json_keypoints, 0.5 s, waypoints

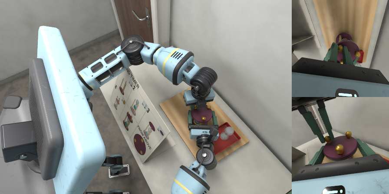R 613 188 133, 16 98 -14, 99 -17 -1, 95. L 584 209 168, 1 0 -100, 100 7 1, 16. Base. Camera 402 -124 886, -4 50 -86, 99 -9 -10
{"right": {"points": [593.0, 70.7, 150.1, 556.0, 197.4, 133.8, 669.0, 178.4, 132.6]}, "left": {"points": [583.3, 209.5, 287.8, 602.1, 210.5, 167.9, 565.9, 207.9, 167.7]}, "base": [0.0, 0.0, 0.000]}

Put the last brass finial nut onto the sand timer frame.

{"right": {"points": [593.3, 70.7, 150.1, 561.7, 196.5, 133.9, 664.2, 179.2, 132.6]}, "left": {"points": [585.0, 209.2, 284.8, 590.2, 198.4, 164.6, 577.4, 221.6, 164.9]}}
